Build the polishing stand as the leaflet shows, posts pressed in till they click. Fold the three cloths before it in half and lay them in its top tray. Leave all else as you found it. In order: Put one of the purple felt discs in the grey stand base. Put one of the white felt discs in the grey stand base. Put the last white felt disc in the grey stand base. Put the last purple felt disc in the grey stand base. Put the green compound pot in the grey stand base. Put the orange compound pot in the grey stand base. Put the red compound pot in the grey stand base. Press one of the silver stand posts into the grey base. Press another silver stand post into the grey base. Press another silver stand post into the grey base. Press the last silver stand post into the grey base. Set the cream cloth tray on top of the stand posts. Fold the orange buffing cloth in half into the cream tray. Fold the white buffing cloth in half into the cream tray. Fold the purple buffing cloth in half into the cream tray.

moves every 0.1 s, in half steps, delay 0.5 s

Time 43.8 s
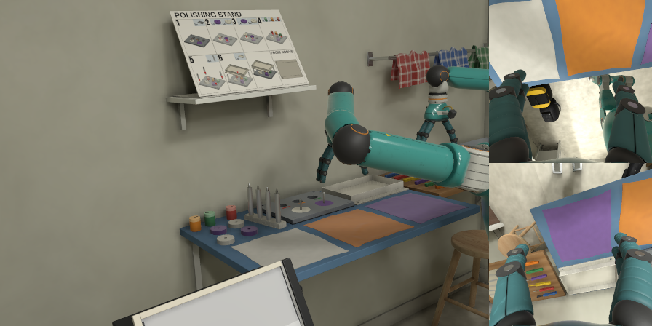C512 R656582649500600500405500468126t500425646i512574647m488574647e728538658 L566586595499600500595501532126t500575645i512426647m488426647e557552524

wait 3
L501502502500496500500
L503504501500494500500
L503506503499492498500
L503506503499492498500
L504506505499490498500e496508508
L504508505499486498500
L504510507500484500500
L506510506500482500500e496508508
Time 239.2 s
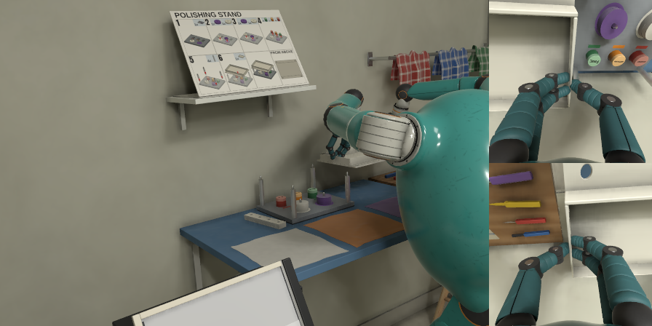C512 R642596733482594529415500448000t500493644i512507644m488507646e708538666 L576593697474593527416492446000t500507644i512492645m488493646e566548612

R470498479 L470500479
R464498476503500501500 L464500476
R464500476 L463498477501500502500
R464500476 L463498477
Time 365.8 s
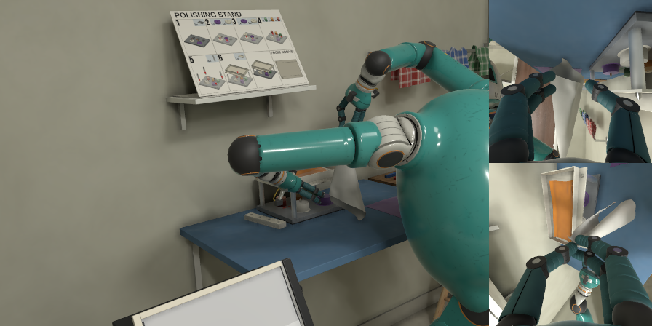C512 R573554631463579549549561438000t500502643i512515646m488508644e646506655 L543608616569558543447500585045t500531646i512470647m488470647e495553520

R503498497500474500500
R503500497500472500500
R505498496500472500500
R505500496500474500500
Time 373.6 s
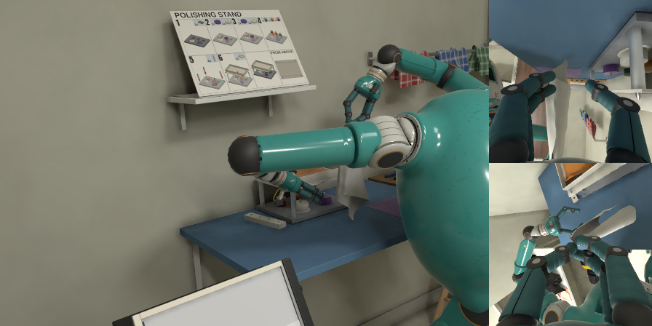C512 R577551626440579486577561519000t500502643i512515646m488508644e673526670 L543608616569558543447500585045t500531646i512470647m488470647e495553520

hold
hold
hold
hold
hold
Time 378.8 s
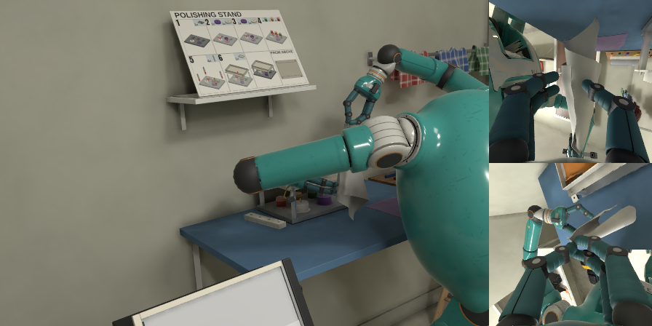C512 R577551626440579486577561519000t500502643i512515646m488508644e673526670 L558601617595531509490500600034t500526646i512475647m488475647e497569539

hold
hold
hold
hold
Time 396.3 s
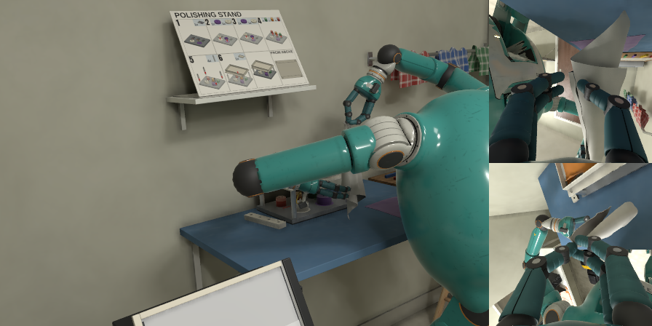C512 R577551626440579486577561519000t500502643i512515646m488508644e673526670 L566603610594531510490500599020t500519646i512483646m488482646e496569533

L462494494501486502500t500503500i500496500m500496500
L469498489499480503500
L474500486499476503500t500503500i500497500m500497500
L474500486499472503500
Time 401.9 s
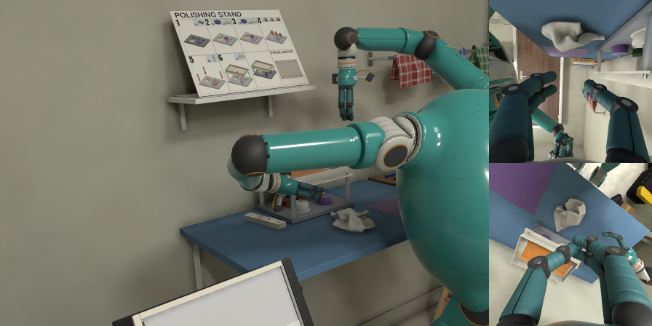C512 R576547626500600500456500410000t500503643i512511645m488509645e646498649 L542601605579537549448500585041t500530646i512471647m488471646e498551508

R500500500500538500500t500503499i500498499m500498499
R501500502500538500500t500506497i500495498m500496498
R500500500500538500500e505488490
R500500500500536500500t500502499i500499500m500498500
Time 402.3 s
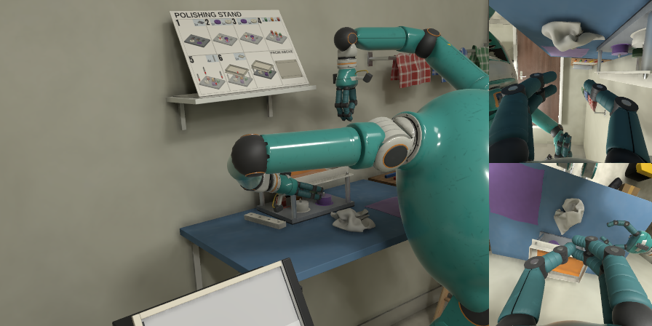C512 R576547626500600500433500426000t500499644i512511646m488508645e647496648 L542601605579537549448500585041t500530646i512471647m488471646e498551508

R500500500500536500500t500498501i500502501m500502501
R500498500500538500500
R500500500500538500500m500501500
R500500500500538500500t500501500m500499500e499502503
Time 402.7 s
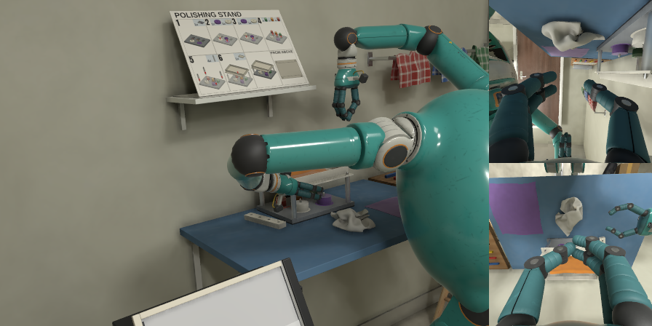C512 R576547626500600500415500448000t500500643i512510645m488508645e647495646 L542601605579537549448500585041t500530646i512471647m488471646e498551508

R500500500500538500500t500504498i500497499m500496499
R500500500500536500500t500506497i500496498m500495498
R500500500502538499500t500505497
R500500500502538499500t500498501i500501500m500501500e498506505
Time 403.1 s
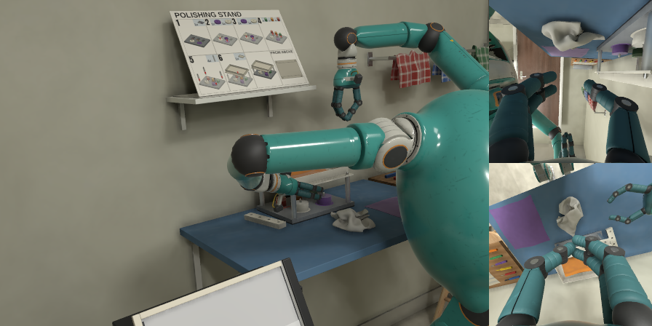C512 R576547626500600500403500474000t500499644i512511646m488509646e648492644 L542600605579537549448500585041t500530646i512471647m488471646e498551508

R500500500500536500500i500502501
R499502503500534500500i500502501
R500500500500530500500
R499500498500524500500t500502499i500498499m500498499
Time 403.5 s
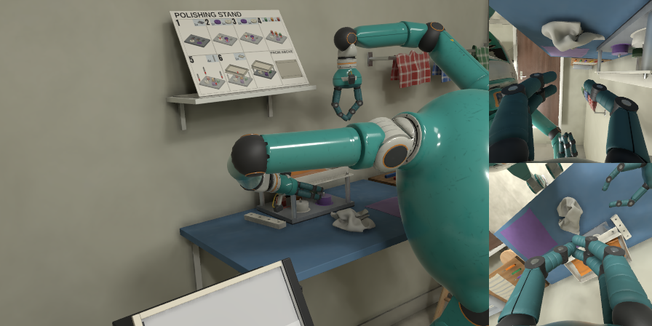C512 R576547626500600500400500502000t500500643i512510645m488508646e648492644 L542601605579537549448500585041t500530646i512471647m488471646e498551508

R500500500500516500500t500506497i500496498m500495498
R500500500500510500500
Rt500502499i500499500m500498500
Rt500497501i500502501m500501500
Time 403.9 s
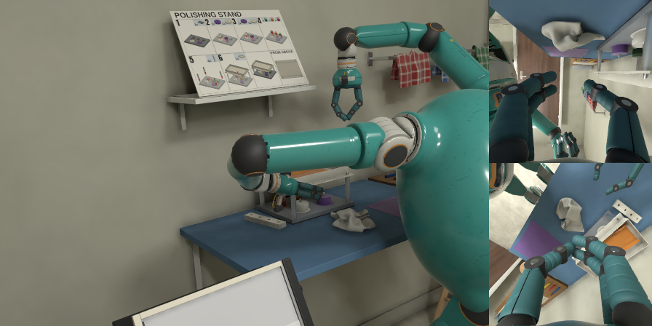C512 R576548626500600500405500531000t500499644i512511646m488509646e648492644 L542601605579537549448500585041t500530646i512471647m488471646e498551508

hold
Rt500498501m500501500
R500502500t500501500i500499500m500499500
R501508502500496500500t500504498i500497499m500497499
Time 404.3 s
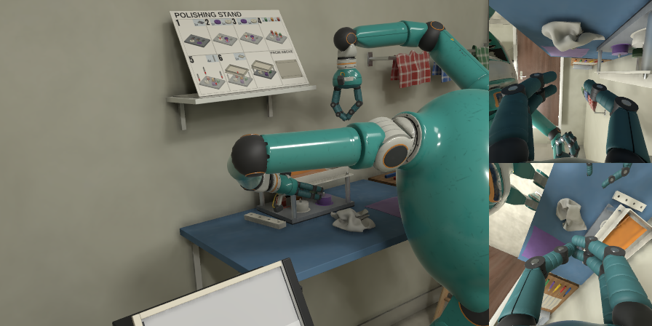C512 R576547626500600500409500541000t500501643i512510645m488508645e648492644 L542601605579537549448500585041t500530646i512471647m488471646e498551508

R499518503501492502500t500505497i500496498m500496498
R499530504503486501500t500501499i500498499m500497499
R500540506504480501500t500493501i500501500m500501500
R498552507504474501500t500485503i500505502m500506502
R499560509504470501500t500488502i500503501m500504501e497520516
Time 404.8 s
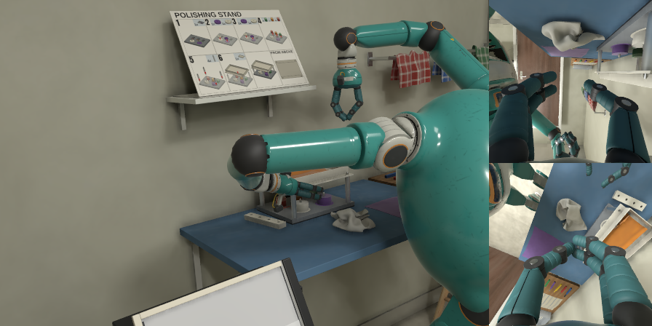C512 R576548626500600500409500542000t500498644i512511646m488509646e648492644 L542601605579537549448500585041t500530646i512471647m488471646e498551508

R499564509505470502500t500487501i500508501m500509501
R501564508505470502500t500495500i500503500m500504500
R499564509505468502500t500491500i500508500m500509500
R499564509505468502500t500496500i500504500m500504500
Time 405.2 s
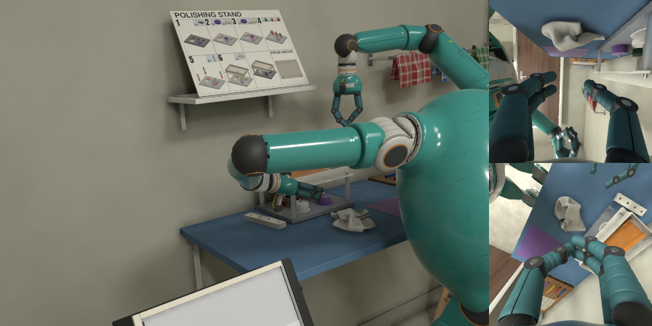C512 R576554627499600502405499532000t500498643i512510645m488508645e648494646 L542601605579537549448500585041t500530646i512471647m488471646e498551508

R499564509504470501500t500491500i500509500m500509500e493526515
R499564511504470501500t500496500i500504500m500504500e492526513
R498568513507470502500t500493500i500507500m500507500e488532515
R496574514507472502500t500496500m500504500e488532515
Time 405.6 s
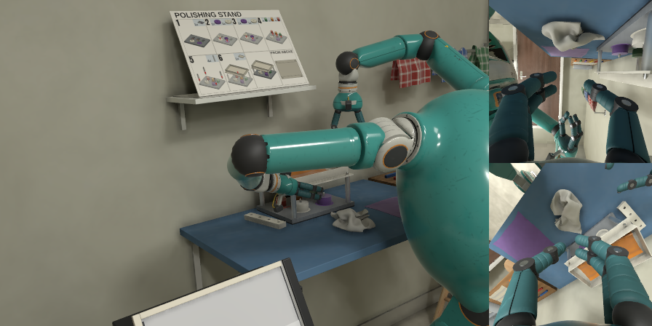C512 R576567629498600505401497510015t500483645i512516646m488516646e646499650 L542601605579537549448500585041t500530646i512471647m488471646e498551508

R495576516507472502500t500495500i500506500m500506500
R496576518509472501500t500496500
R496572518508472499500t500496500i500504500m500504500
R495568516508472499500t500496500i500504500m500504500
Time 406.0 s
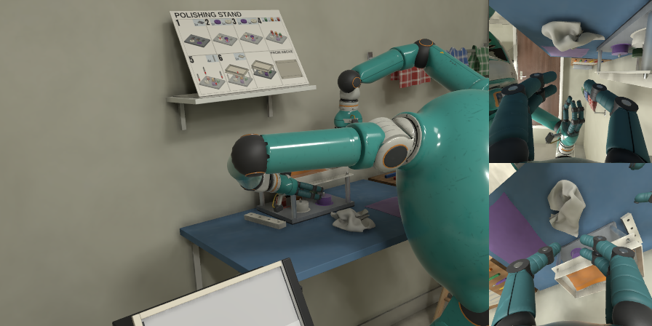C512 R576581631495600508401497487030t500476645i512523646m488523646e645506654 L542601605579537549448500585041t500530646i512471647m488471646e498551508

R496558514507478502500e487526505
R498546511505482502500t500498500
R498530507503488501500
R499520504502492499500t500499500
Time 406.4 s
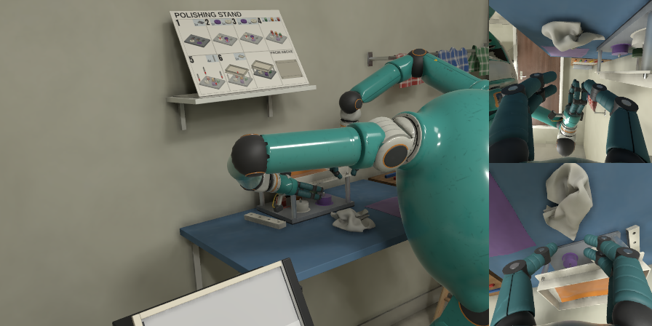C512 R575597635493599513406497466041t500470645i512529646m488529646e642513657 L542601605579537549448500585041t500530646i512471647m488471646e498551508

R499510503
hold
hold
hold
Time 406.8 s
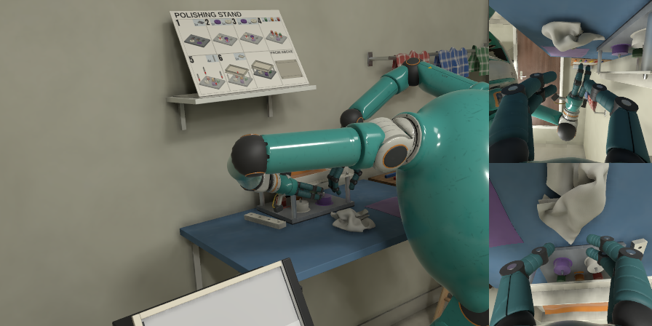C512 R574610638490598516413499450048t500467645i512532646m488532646e639520658 L542601605579537549448500585041t500530646i512471647m488471646e498551508

R499504503497500499500
R498510507495502498500t500499500i500501500m500501500
R496518512492504496500
R494524515490504495500m500502500
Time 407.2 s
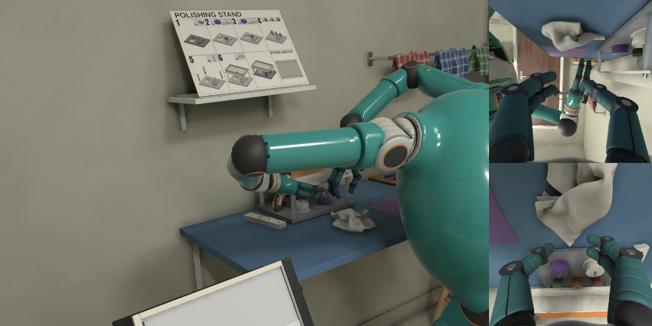C512 R573613638490598517415500447049t500466645i512532646m488532646e638522659 L542601605579537549448500585041t500530646i512471647m488471646e498551508

R491530518487504492500t500499500i500501500m500501500
R492534520484504491500t500499500i500501500m500501500
R492538520487504492500
R493540515487504494500
R495540510492502496500
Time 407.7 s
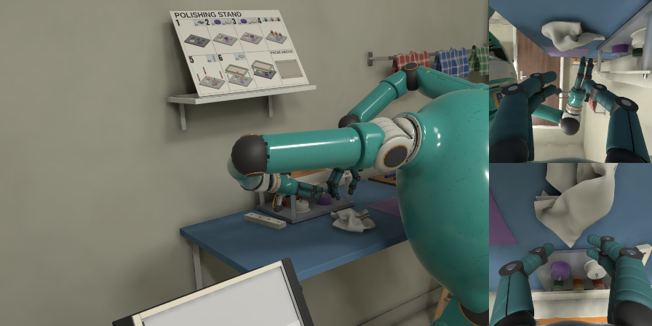C512 R573615640491599513414500448050t500466645i512533646m488533646e638524660 L542601605579537549448500585041t500530646i512471647m488471646e498551508

R498540505e489522498
R500532500
R500526500
R500518500
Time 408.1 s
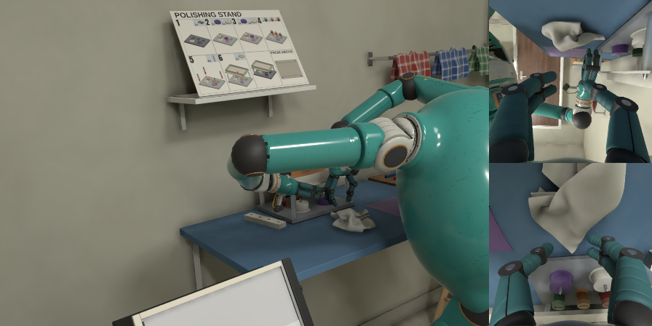C512 R572622644498600503413500451052t500465645i512534646m488534646e637532662 L542601605579537549448500585041t500530646i512471647m488471646e498551508

R500512500
hold
hold
hold
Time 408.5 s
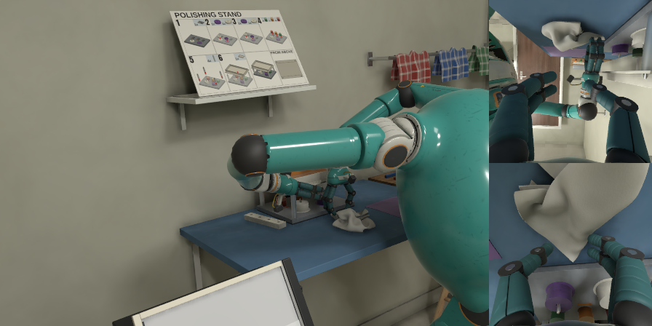C512 R571630645500600500412500452052t500465645i512534646m488534646e635538662 L542601605579537549448500585041t500530646i512471647m488471646e498551508

R500500500
R500502500
R500504500
R500506500
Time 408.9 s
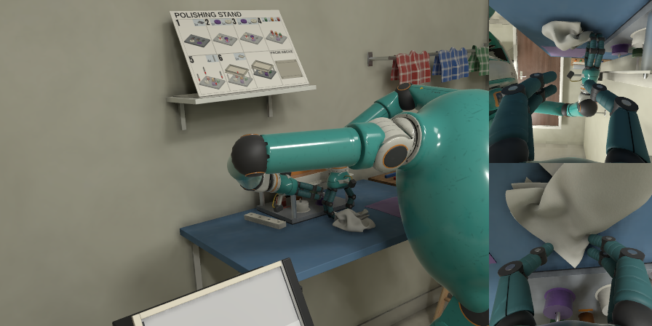C512 R571633645500600500412500452052t500465645i512534646m488534646e635540662 L542601605579537549448500585041t500530646i512471647m488471646e498551508

R500506500
R500506500
R500508500t500504500i500496500m500496500
Rt500505500m500495500
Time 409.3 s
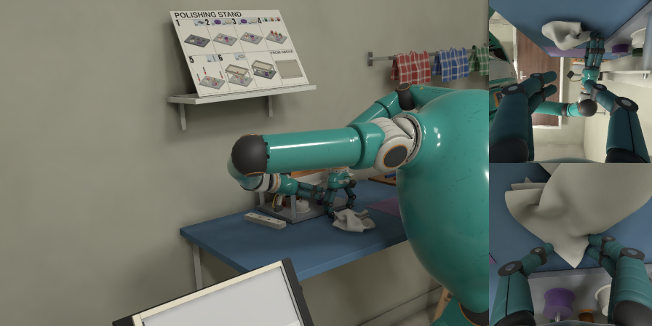C512 R571633645499600500412500452052t500465645i512534646m488534646e635540662 L542601605579537549448500585041t500530646i512471647m488471646e498551508

R500506500i500496500
R500504500t500500501i500495500m500495500
Rm500495500
Rm500495500
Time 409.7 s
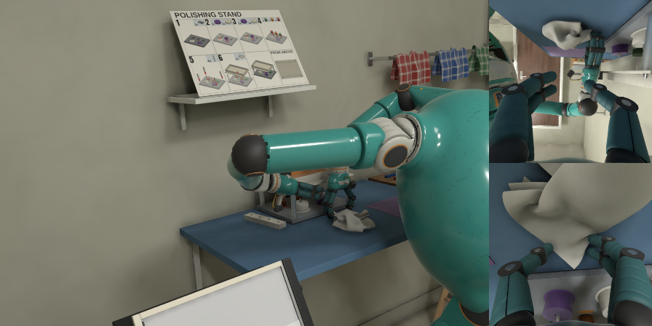C512 R571634645500600500412500452052t500465645i512534646m488534646e635541661 L542600605579537549448500585041t500530646i512471647m488471646e498551508

Rt500500499i500496500m500495500
Ri500496500m500495500
Ri500496500m500495500
R503504501i500496500m500495500
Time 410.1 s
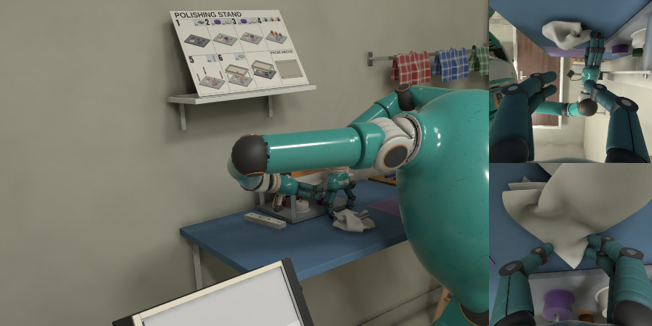C512 R571634645500600500412500452048t500465646i512532646m488528646e634541661 L542601605579537549448500585041t500530646i512471647m488471646e498551508

Ri500496500m500495500
R503506501i500495500m500495500
Rm500495500
Rt500500501i500500501m500495500
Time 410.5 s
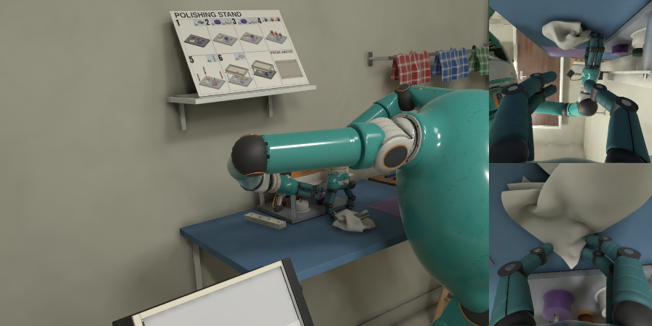C512 R571634645500600500412500452045t500464645i512529646m488523646e634541661 L542601605579537549448500585041t500530646i512471647m488471646e498551508

Rm500495500
Rm500495500
R503504501m500495500
Rm500495500
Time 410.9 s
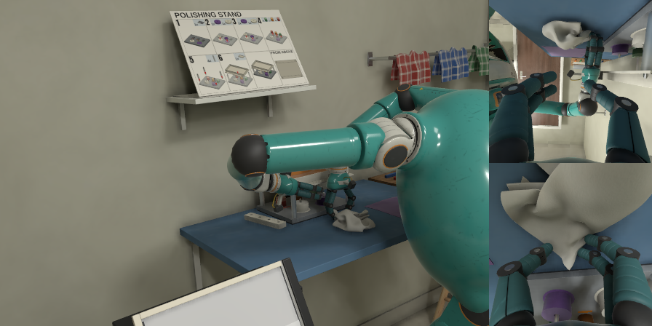C512 R571634645499600500412499452042t500464645i512529646m488517647e635541661 L542601605579537549448500585041t500530646i512471647m488471646e498551508

R503506501t500499500m500495500
Rm500494500
Rm500494500
R503504501m500494500
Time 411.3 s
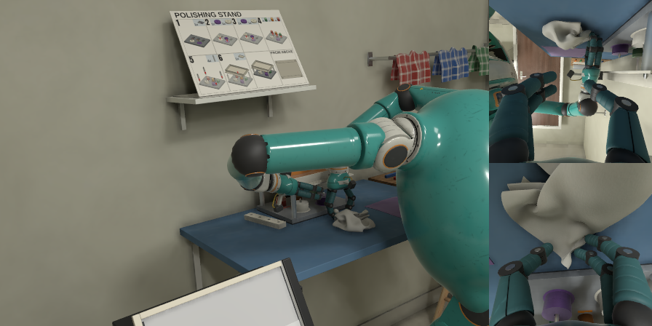C512 R571634645499600500412499452039t500464646i512529647m488512647e635541662 L542601605579537549448500585041t500530646i512471647m488471646e498551508

Rt500501499i500498499m500498499
R503506501t500507499i500494499m500496498
Rt500512498i500490498m500493496
Rt500514497i500488497m500491495
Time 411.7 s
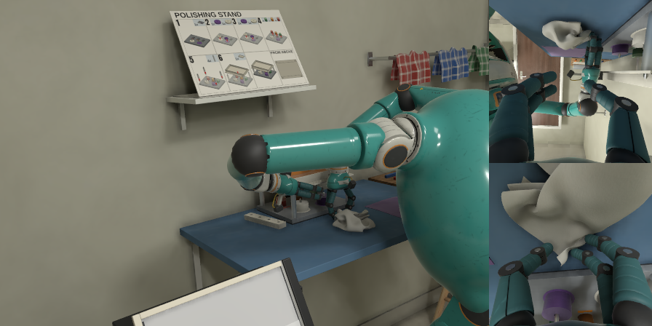C512 R571634645499600500412499452037t500464646i512529647m488507647e635541662 L542601605579537549448500585041t500530646i512471647m488471646e498551508

Rt500512497i500488497m500492496
Rt500509498i500490498m500493498
R500502500i500493499
R500504500t500505499i500494499
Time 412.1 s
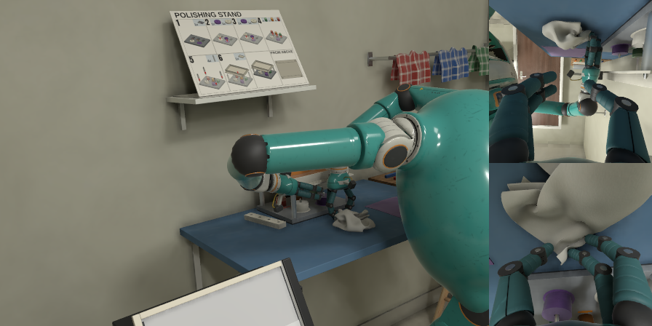C512 R571634645499600500412499452032t500467645i512529647m488502646e635541662 L542601605579537549448500585041t500530646i512471647m488471646e498551508

Rt500506499i500496500
Ri500497500
Rt500507499i500497500m500496498
hold
